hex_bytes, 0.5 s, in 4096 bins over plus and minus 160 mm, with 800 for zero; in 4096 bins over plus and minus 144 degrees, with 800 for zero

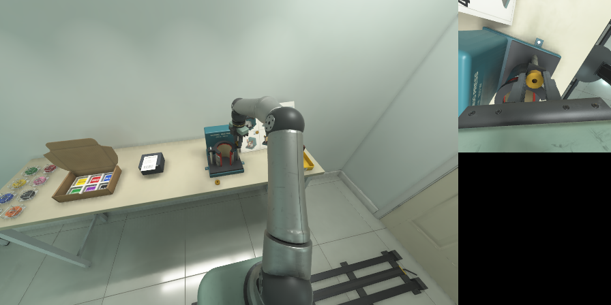R 50 564 685, 0 100 0, 60 0 -80, 28. Base. Head -11 43. Camera 742, 0 68 73, 100 0 0

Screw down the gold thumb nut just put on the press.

8008008007FF7FEB8EFFF800800800800800
